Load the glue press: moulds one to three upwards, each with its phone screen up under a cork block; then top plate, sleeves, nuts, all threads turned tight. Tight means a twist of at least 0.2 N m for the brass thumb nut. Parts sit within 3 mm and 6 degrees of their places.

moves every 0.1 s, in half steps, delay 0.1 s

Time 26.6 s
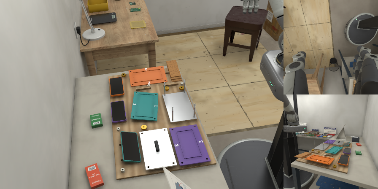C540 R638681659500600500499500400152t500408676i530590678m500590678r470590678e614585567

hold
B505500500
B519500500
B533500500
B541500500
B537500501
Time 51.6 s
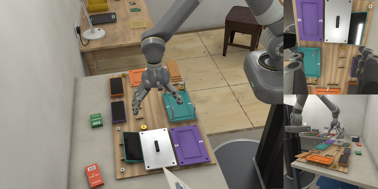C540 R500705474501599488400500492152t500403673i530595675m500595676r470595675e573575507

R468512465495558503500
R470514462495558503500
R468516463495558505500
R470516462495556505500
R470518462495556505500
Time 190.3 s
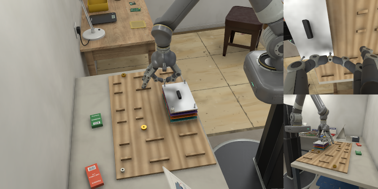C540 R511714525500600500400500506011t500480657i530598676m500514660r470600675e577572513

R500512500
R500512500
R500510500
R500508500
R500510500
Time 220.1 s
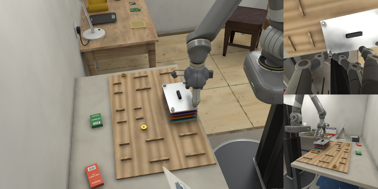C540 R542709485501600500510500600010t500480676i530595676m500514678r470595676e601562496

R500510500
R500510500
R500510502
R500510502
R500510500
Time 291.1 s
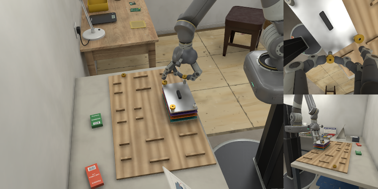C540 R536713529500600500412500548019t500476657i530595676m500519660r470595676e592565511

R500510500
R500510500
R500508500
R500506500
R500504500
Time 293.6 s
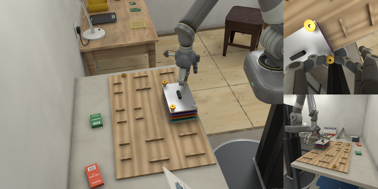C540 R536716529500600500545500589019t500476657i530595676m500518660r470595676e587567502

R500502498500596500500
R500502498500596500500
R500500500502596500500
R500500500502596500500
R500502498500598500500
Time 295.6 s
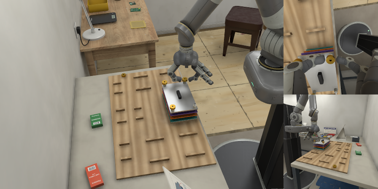C540 R536717529500600500600500506031t500472657i530624658m500526660r470622660e584570489

R500500502500396500500
R500500500500396500500
R498500500500398500500
R500500500500398500500
R500500500500396500500
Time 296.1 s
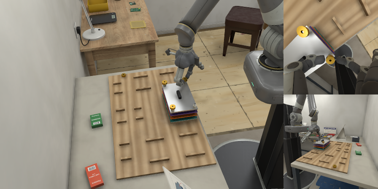C540 R536717529500600500548500588031t500472657i530625657m500526660r470624657e586567499

R500500500500396500500
R498500500500398500500
R498500500500398498500
R500500500500396498500
R500502500498404500500t500504501m500496500
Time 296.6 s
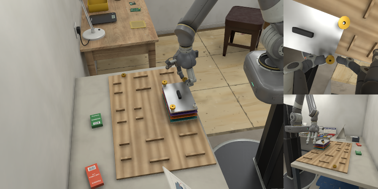C540 R536717529500600501452500587031t500472657i530625657m500526660r470625657e588566507

R502500500498442500500t500505501m500495500
R500500500m500495500
Rt500499500m500495500
Rm500499500
R500500500500502500500t500501498i500498502m500497498r500498501
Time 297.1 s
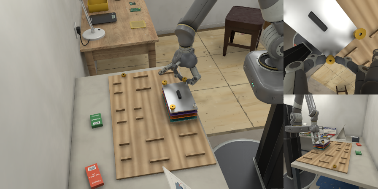C540 R536717529500600500424500565024t500474658i530625657m500521660r470625657e588566510

R500500500500510500500t500504498i500494506m500495497r500495504
R500500500500546500500t500506497i500493506m500493496r500493506
R502500500500584500500t500505498i500492506r500492506
R502500500500602500500t500506498i500492506m500493497r500492506
R502500500500604500500i500492506m500493498r500492506
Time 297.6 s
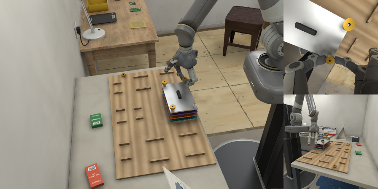C540 R536717529500600500459500591020t500476657i530616664m500519659r470616664e588566508

R502498500500602500500i500492505r500492505
R502500500500602500500i500492505m500492497r500492505
R502500500500604500500t500505498i500492505r500492505
R502500500500604500500i500492505r500492505
R502500500500604500500i500493504r500492504
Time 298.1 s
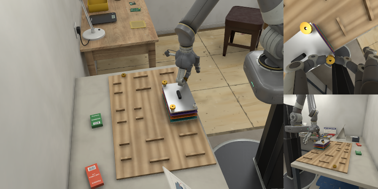C540 R536717529500600500555501583020t500476657i530604672m500519659r470604672e586567501

R500500500502602500500
R500500500502602500500r500496502
R502500500500604500500i500498501r500496502
R500500498500604500500
R500500498500596500500t500504499m500494498r500499500
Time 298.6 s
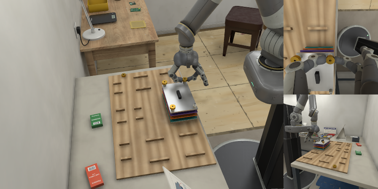C540 R536717529500600500600500498019t500476658i530598675m500519659r470596676e584570491

R500500500500558500500t500501499i500501500m500498499r500501499
R500500500500518500500t500499500m500501500r500502499
R500500500500502500500t500498500m500502500
Rt500497500m500503500
Rt500496500m500504500
Rt500496500
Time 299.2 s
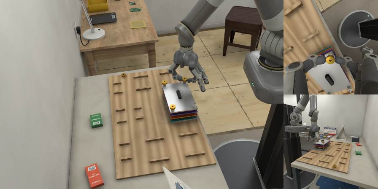C540 R536717528500600500593500462024t500474658i530599675m500521660r470597675e582572484

Rt500498500i500510494m500503500r500512494
Ri500512492r500517490
Ri500519487r500516490
R500500500500480500500i500516488r500515489
R500500500500436500500i500512490r500512491
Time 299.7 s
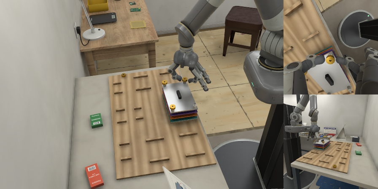C540 R536717528500600500593500462031t500471657i530612667m500525660r470611667e582572484

R500500502500404500500r500509493
R501500504500394500500i500505496
R500500502500394500500
R500500500500394500500
R498498500500394500500i500504496
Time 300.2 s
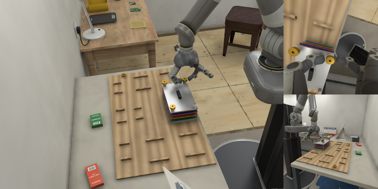C540 R536717529500600500590500544031t500471658i530621660m500526660r470624657e584569494

R498498500500394500500
R498500500498394500500i500503497
R500500500500396500500i500503497
R500500500500396500500
R500500500500394498500
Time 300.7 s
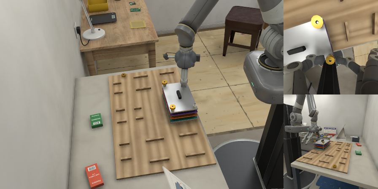C540 R536717529500600500509500600031t500471658i530621660m500526660r470624657e587567503

R498500500500394500500
R498500500500394500500i500503497
R500500500500416500500t500505500i500504496m500495500
R500500500500460500500i500504496
Rt500505500m500495500
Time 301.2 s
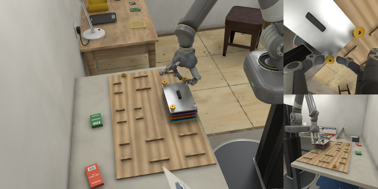C540 R536717529500600500423500563029t500472658i530620661m500525660r470624657e588566510

Rt500499500m500495500
Rm500495500
Rt500500499i500504496m500498499
R500500500500522500500t500503498i500501499m500496497r500496503
R502500500500564500500t500503499i500496503m500497498r500493506
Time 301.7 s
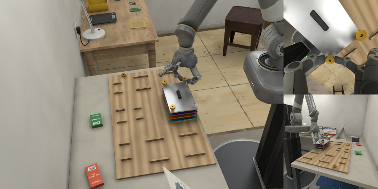C540 R536717529500600500420500561022t500474658i530620661m500519660r470624657e588566510

R502500500500596500500i500496503m500498498r500493506
R502498500500606500500i500496503m500497498r500492506
R502498500500606500500i500498502m500496498r500492506
R502500500500604500500t500503499i500498501m500495498r500492506
R500500500500606500500i500499501m500494497r500492505
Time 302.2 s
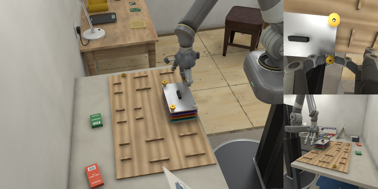C540 R536717529500600500492500600022t500475657i530610669m500520660r470614666e587567505

R500500500500606500500t500504498i500498502m500493497r500493505
R502500500500604500500i500495503
R501500498500604500500t500506498i500498501m500492497r500496502
R500498498500606500500m500492497r500502499
R500498498502606500500r500502498
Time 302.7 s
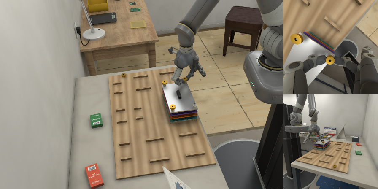C540 R536717529500600499581500559020t500476657i530603673m500519659r470605672e585568496

R500500500502604500500r500499500e493510463
R500500500500604500500
R500500500500586500500t500503499i500503498m500495498r500500501
R500500500502544500500t500501500i500501500m500499500r500502499
Rt500498500m500501500r500502499
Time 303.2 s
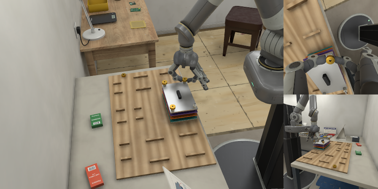C540 R536717528500600500594500467020t500476657i530602674m500519660r470604672e582572486

Rt500497500m500502500
Rt500496500i500501500m500503500
Rt500496500m500504500
Rt500498500i500506496m500504500r500505496
Ri500508494r500512492
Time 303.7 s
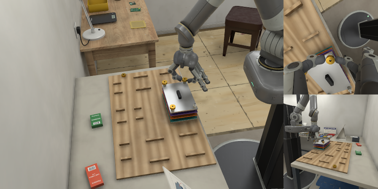C540 R536717528500600500593500462027t500472658i530604673m500523660r470606671e582572485

Ri500515489r500513490
Ri500513491r500512491
R500500500500488500500i500511492r500505496
R500500500500450500500i500512490r500509492
R500500502498416500500r500505496
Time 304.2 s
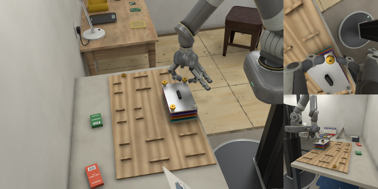C540 R536717528500600500594500466031t500471658i530616665m500526660r470619662e582572485

R500498502498404500500i500506494r500503497
R500498502500404500500i500503497
R500500500500404500500r500502498
R498500500500404500500
R499500502500404500500
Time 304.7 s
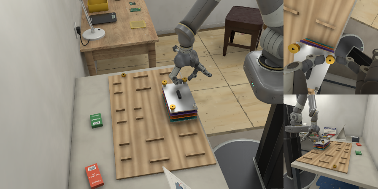C540 R536717529500600500586500551031t500471658i530624657m500526660r470622660e585568496

R500500500500404500500
R500500500500404500500
R500500500498404500500
R498498500498404500500
R498498500500404500500
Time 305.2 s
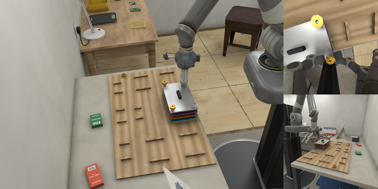C540 R536717529500600500509500600031t500471658i530624657m500526660r470623658e587567504

R500500500500404500500
R500500500500416500500t500505500m500495499r500502498
R500500500500454500500
Rt500505500m500495500
Rt500499500m500495500r500502498
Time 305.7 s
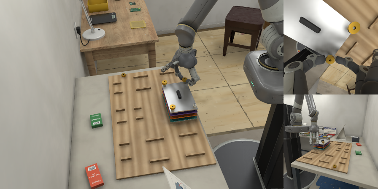C540 R536717529500600500437500578025t500474658i530624657m500522660r470623659e588566509

Rm500495500
Rt500500499i500499501m500498499r500502498
R500500500500514500500t500503498i500495504m500496497r500499500
R502500500500552500500t500505498i500493506m500493496r500495504
R502500500500584500500i500492506r500493506
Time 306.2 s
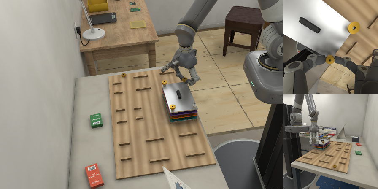C540 R536717529500600500441500581022t500474657i530623658m500519660r470621661e588566509

R502500500500594500500t500505499i500492506m500492497r500494505
R502500500500596500500i500492506r500495503
R502500500500598500500t500505499i500492505m500492497r500496503
R502500500500596500500i500492505m500491496r500498501
R502500500500596500500t500505498i500492505
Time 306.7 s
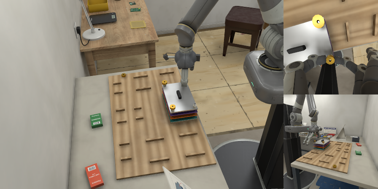C540 R536717529500600500525500597019t500476657i530611667m500519660r470607671e586567503

R502500500500596500500i500492505
R500500498500596500500i500492504r500497502
R500500498500596500500i500492504r500495503
R500500500502596500500
R500500498502596500500
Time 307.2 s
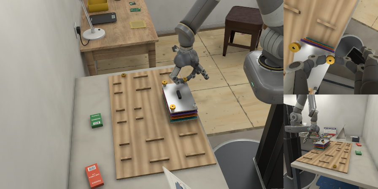C540 R536717529500600499593500538019t500476657i530599674m500518660r470606672e584569495

R500500498500596500500i500497501r500498501
R500500500500584500500t500503499i500499500m500494498
R500500500500546500500t500501500i500501500m500499500r500501500e496506484
Rt500499500m500501500
R500500500500500500500t500497500m500502500
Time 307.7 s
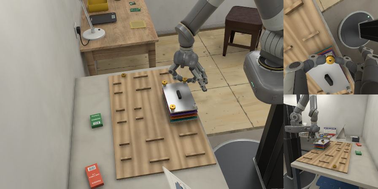C540 R536717528500600500593500463020t500476658i530595676m500519660r470603673e582572485

Rt500496500m500503500
Rt500495500i500503498m500506499r500504497
Rt500497500i500515491m500505500r500505496
Rt500499500i500518489r500514490
Ri500519488r500513491
